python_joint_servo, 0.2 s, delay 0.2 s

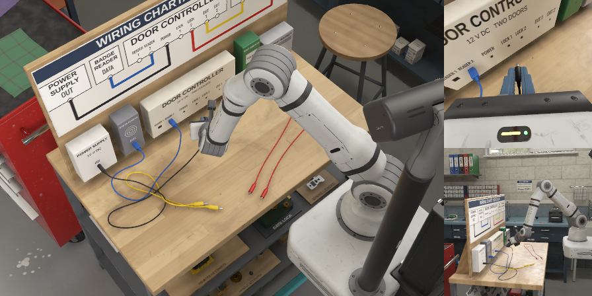R joints -28 42 120 -109 46 -16, 611 116 101, 70 -40 -59, -54 -84 -6, 11. Torso joints 580. Base. Camera -303 753 1517, 46 -35 -81, -63 -77 -3
arm.servo_j([-0.481, 0.731, 2.099, -1.904, 0.808, -0.287])
arm.gripper.move(0.011)
torso.move(0.580)
base.move(0.000, 0.000, 0.000)

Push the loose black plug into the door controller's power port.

arm.servo_j([-0.385, 0.730, 2.115, -2.367, 0.709, -0.200])
arm.gripper.move(0.000)
